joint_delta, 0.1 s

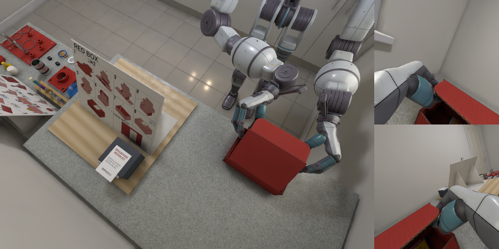R joints 33 12 -58 101 -45 -87 133, 690 42 969, 84 21 -51, 38 -89 26, 0, tips 25 48 152, 29 73 155, 6 62 152. L joints 8 12 -3 110 -9 -38 80, 715 248 973, 75 -43 -51, -60 -75 -26, 0, tips 25 -48 153, 31 -74 156, 6 -62 153. Torso joints 569. Base. Camera 984 -33 1620, -32 -19 -93, -46 89 -2

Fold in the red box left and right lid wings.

R494506487485477521528500t497513495i500484494m500497499 L487497501482491553507500t499485495i499519494m500502499 B500500500
